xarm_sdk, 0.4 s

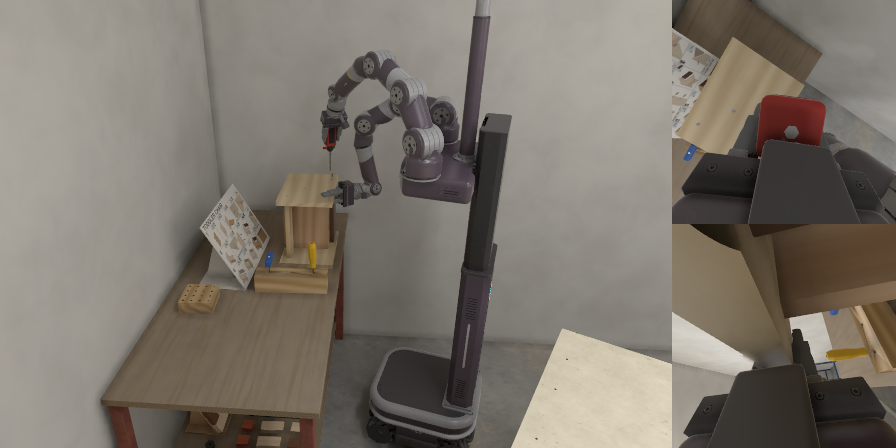R 472 -7 1046, 65 76 0, 0 0 -100, 22. L 501 -154 1250, 26 -31 -91, -79 -61 -2, 46. Base. Camera -223 1785 1908, 30 -84 -45, -94 -34 0
right.set_servo_cartesian([471.7, -7.1, 1046.4, -90.1, -0.1, -40.8])
right.set_gripper_position(202)
left.set_servo_cartesian([500.7, -154.0, 1249.8, -179.1, -24.0, -52.6])
left.set_gripper_position(414)
base.move(0.0, 0.0, 0.0)

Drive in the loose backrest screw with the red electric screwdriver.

right.set_servo_cartesian([471.4, -6.9, 1048.7, -90.5, -0.7, -40.7])
right.set_gripper_position(2)
left.set_servo_cartesian([494.5, -161.9, 1244.9, -179.0, -24.1, -52.6])
left.set_gripper_position(324)
base.move(0.0, 0.2, 0.0)
